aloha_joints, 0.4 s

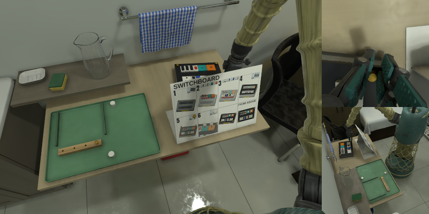R joints 144 25 -48 113 28 -29 77, 440 -704 66, 0 1 -100, -45 89 1, 14. Torso joints 561. Base. Camera 367 64 800, 31 -47 -82, -83 -55 0
[2.506, 0.428, -0.840, 1.977, 0.487, -0.503, 1.336, 0.13, 0.561, 0.000, 0.000, 0.000]

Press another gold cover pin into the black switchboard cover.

[2.507, 0.427, -0.841, 1.978, 0.487, -0.504, 1.336, 0.23, 0.561, 0.000, 0.000, 0.000]
